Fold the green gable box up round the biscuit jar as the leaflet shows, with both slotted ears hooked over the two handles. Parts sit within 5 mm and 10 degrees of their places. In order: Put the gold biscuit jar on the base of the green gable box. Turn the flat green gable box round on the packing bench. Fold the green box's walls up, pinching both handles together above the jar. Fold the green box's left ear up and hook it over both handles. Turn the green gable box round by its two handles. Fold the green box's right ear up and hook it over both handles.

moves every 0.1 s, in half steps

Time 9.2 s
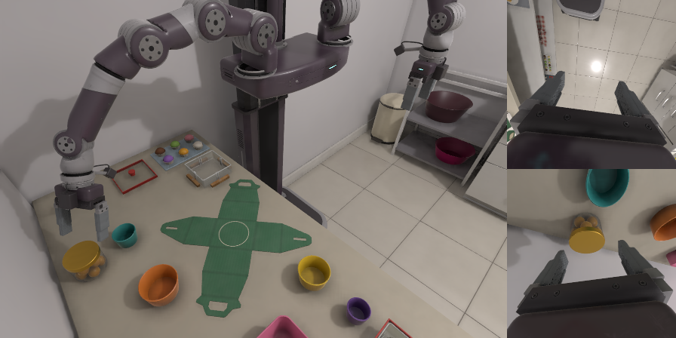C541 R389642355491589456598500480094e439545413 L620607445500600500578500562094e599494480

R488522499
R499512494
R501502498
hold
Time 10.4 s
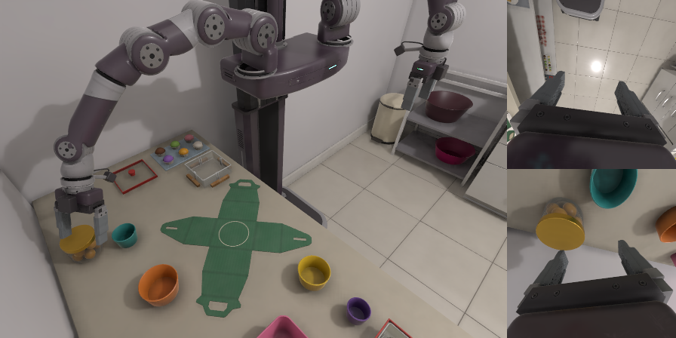C541 R388644355490589456598500479094e438549413 L621607445500600500578500562094e599494480

R470508532
R452516549
R447520555
R465520536
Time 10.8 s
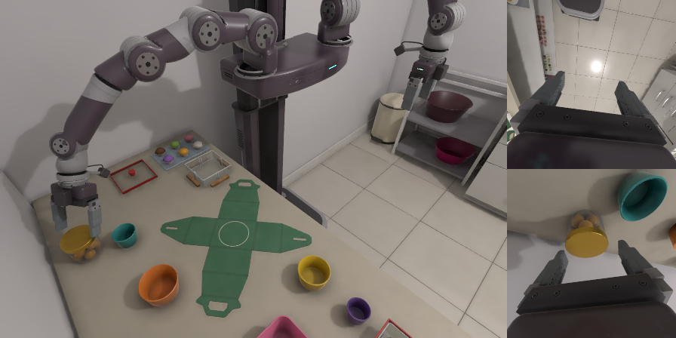C541 R380647363491589456598500479094e433555418 L620607445500600500578500562094e599494480

R487518507
R497522490
R501526486
R499532484
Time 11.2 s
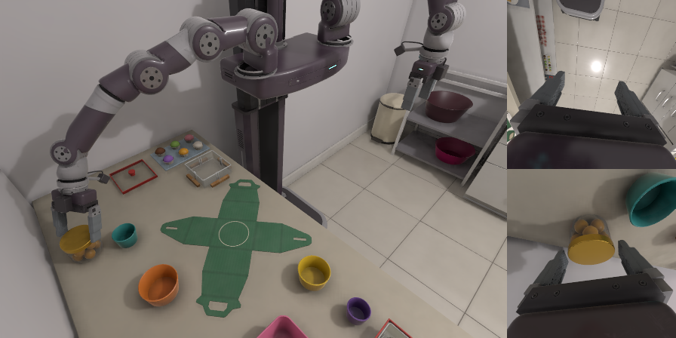C541 R378653363491589456598500479094e433564419 L621607445500600500578500562094e599494480

R496532482
R498528486
R500520490
R501510496
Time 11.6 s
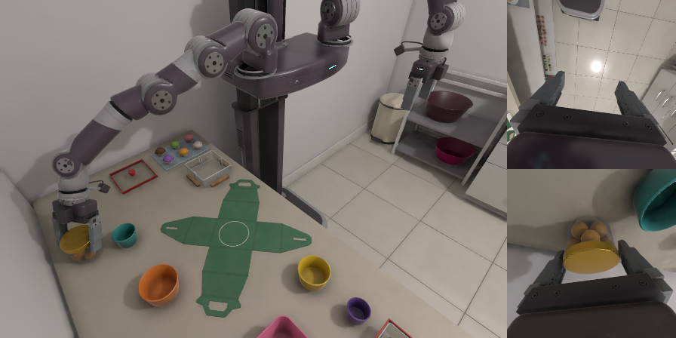C541 R377659359491589456598500479094e435578418 L620607445500600500578500562094e599494480

hold
hold
R502496504499500502490
hold
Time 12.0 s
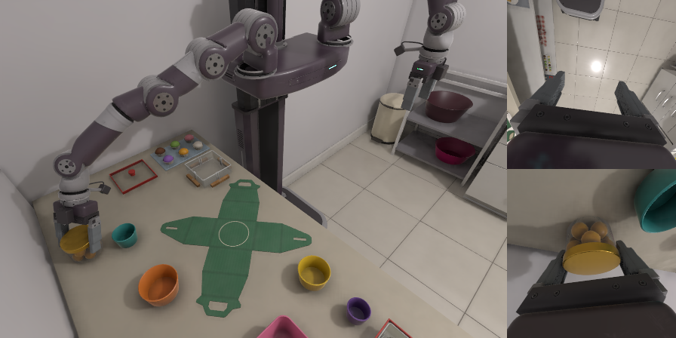C541 R377660359490589456598500479087e436579419 L621607445500600500578500562094e599494480

hold
hold
R502496501500500500496
R502494501
